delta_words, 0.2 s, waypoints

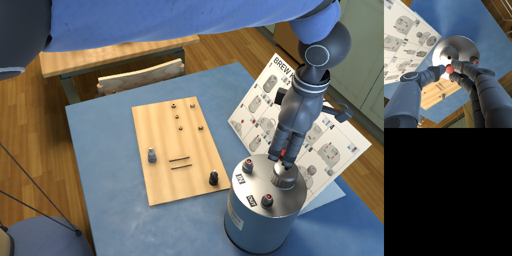R 206 532 429, 0 100 0, -49 0 -87, 9, tips 0 -16 176, 15 16 177, -15 14 178. Base. Camera 845, 0 73 68, 100 0 0

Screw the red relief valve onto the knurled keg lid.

R down 3 tipaway 0 close 9t500512495i500491497m500490496 B500500500
